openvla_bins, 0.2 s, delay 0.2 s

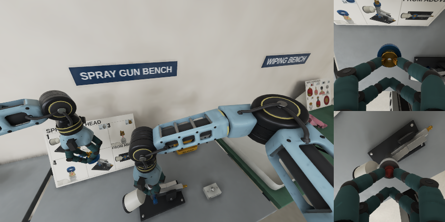R -60 268 410, 0 84 54, 97 14 -22, 10, tips 19 -13 130, 19 13 130, -19 5 130, -19 -4 129. L -290 169 426, 0 84 54, 95 -18 27, 18, tips 19 17 130, 19 -17 130, -19 -4 125, -19 5 125. Base. Camera 634, 0 -84 -54

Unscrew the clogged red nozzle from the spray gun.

133 126 131 127 56 81 0 128 128 128 128 128 128 128 128 128 128 128 128 128 128 128 128 128 128 7 128 128 128 128 128 128 128 128 128 128 128 128 128 128 128
